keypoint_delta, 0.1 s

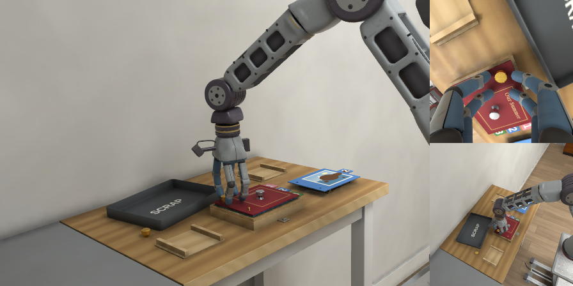R 15 436 1237, 0 100 0, -34 0 94, 35, tips 19 -26 147, 18 25 146, -18 22 146, -18 -22 146. Base. Camera 492, -1 24 97, 100 6 0

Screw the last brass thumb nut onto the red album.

R499497499502500497499500505t500499500i500500500m500504501r500498500 B500500500
